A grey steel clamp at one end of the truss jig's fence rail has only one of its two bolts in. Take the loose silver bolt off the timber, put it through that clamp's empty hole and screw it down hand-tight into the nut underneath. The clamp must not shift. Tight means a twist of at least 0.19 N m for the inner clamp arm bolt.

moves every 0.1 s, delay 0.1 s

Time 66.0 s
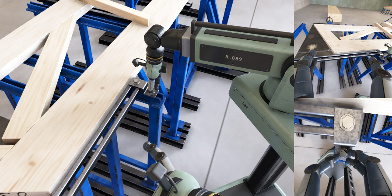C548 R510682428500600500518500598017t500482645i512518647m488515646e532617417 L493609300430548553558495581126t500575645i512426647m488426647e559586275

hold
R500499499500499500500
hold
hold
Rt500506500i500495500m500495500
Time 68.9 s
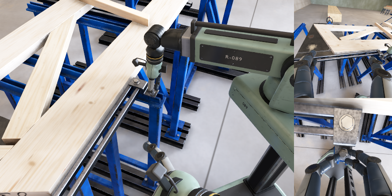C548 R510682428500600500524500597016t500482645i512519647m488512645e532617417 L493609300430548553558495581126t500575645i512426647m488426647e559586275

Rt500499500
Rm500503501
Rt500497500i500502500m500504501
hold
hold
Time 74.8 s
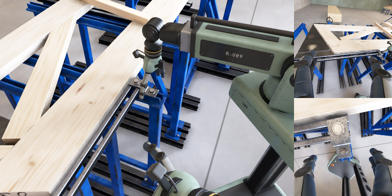C548 R508675428499600499551501586126t500425645i512574647m488575646e531613418 L493609300430548553558495581126t500575645i512426647m488426647e559586275

R483464508504501509500
R477462510506501512500
R474462512507500514500
R473462512507500514500
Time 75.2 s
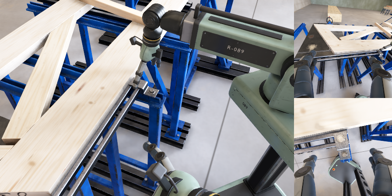C548 R503664431491600503552502585126t500425645i512574647m488575646e531604417 L493609300430548553558495581126t500575645i512426647m488426647e559586275

R473462513507500515500
R476466511506500513500
R482474509505500510500
R489483505503500506500
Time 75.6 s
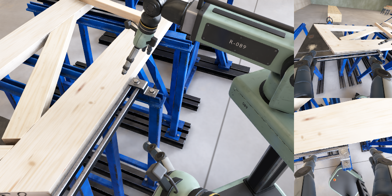C548 R492650436473596512551504586126t500425645i512574647m488575646e531595417 L493609300430548553558495581126t500575645i512426647m488426647e559586275

hold
hold
hold
hold
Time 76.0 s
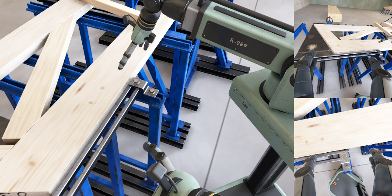C548 R490647437469594514551504586126t500425645i512574647m488575646e531593417 L493609300430548553558495581126t500575645i512426647m488426647e559586275

hold
hold
hold
hold
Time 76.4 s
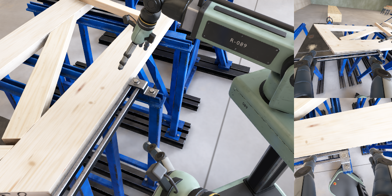C548 R490647437469594514551504586126t500425645i512574647m488575646e531593417 L493609300430548553558495581126t500575645i512426647m488426647e559586275

hold
hold
hold
hold
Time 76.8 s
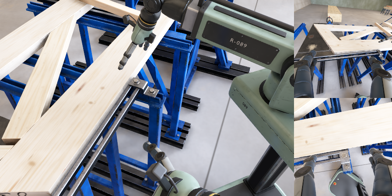C548 R490647437469594514551504586126t500425645i512574647m488575646e531593417 L493609300430548553558495581126t500575645i512426647m488426647e559586275

done
